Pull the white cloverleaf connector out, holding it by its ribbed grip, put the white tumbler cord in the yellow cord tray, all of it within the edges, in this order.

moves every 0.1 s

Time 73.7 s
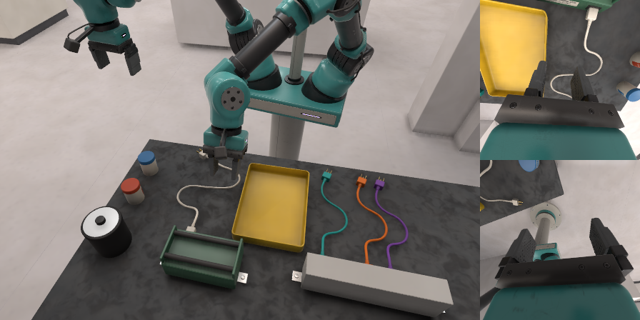C546 R417600433500600500407500536094 L486638367492594466403501526044

L460529478493498503500
L465531478493498503500
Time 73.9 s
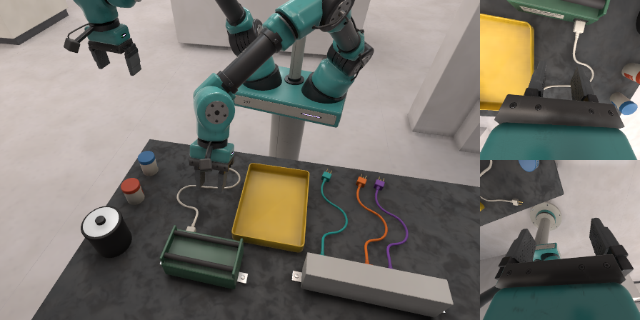C546 R417600433500600500407500536094 L479643364491592462403501525044

L470532478493498502500
L479526482494498502500
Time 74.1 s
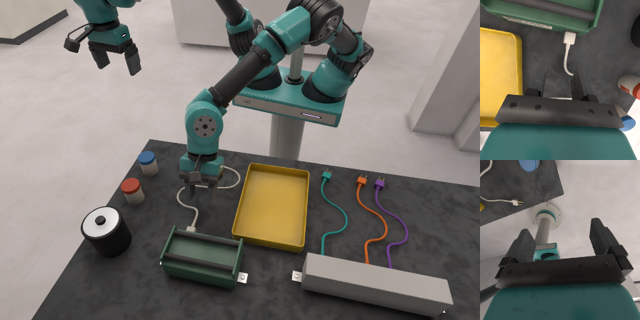C546 R417600433500600500407500536094 L471651358490590457403501523044

L487518488
R500500500 L494508494498500501500
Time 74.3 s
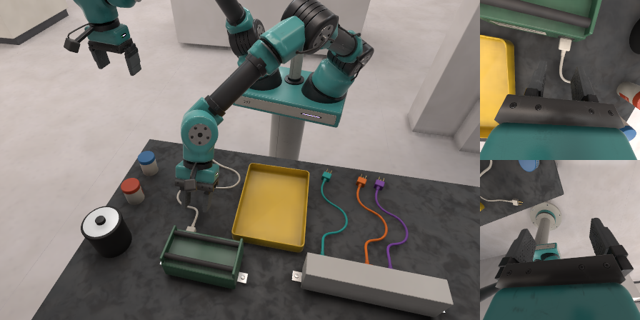C546 R417600433500600500407500536094 L469654356490589455402500522044

hold
L500501499
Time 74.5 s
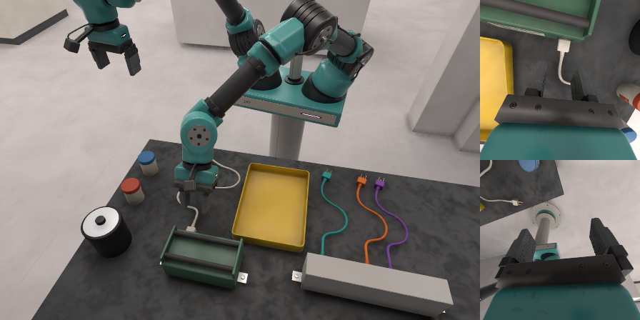C546 R417600433500600500407500536094 L469655356490588455403500522044

hold
hold
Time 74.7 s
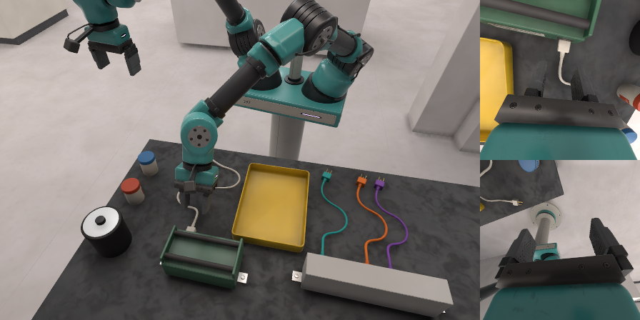C546 R417600433500600500407500536094 L469655356489588454403500522044

L499502498
L498507495
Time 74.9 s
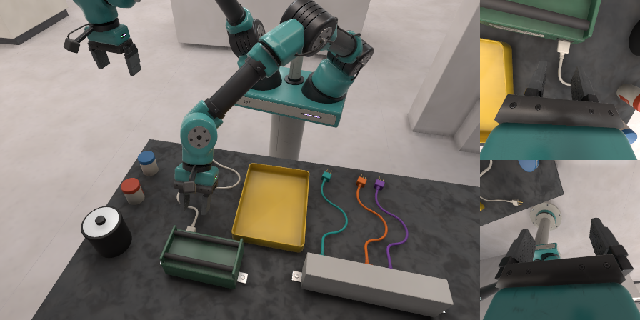C546 R417600433500600500407500536094 L469656355489588454403500522044

L498515491500501500500
L497521487500502500500
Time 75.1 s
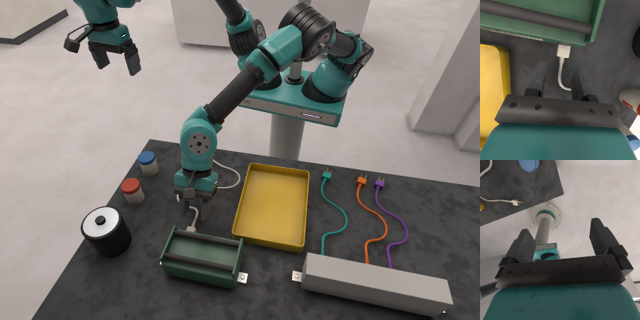C546 R417600433500600500407500536094 L468658354489588455403500523044

L496521487
L497517489500501500500
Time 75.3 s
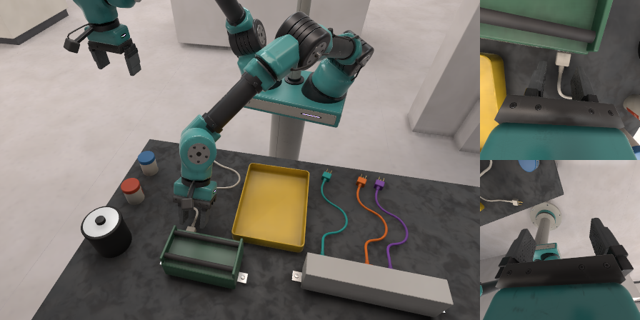C546 R417600433500600500407500536094 L467664350489589455403500524044

L498513492
L498510494
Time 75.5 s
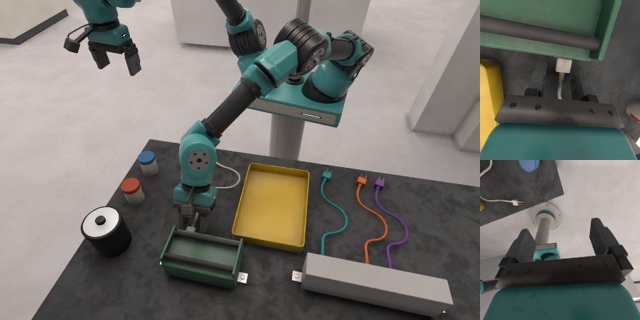C546 R417600433500600500407500536094 L467667349489589455403500525044

L498506496
hold
